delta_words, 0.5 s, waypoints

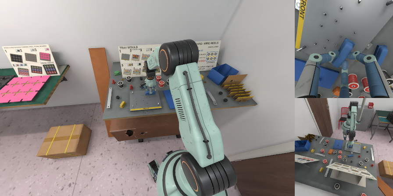R 25 634 571, 2 100 -1, -9 1 100, 20, tips 0 -22 146, 13 10 143, -13 10 143. Base. Head -25 52. Camera 1521, 0 79 62, 100 0 0

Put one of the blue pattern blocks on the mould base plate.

R left 9 down 6 away 2 tipaway 0 close 14t500509496i497495497m502495498 E500499
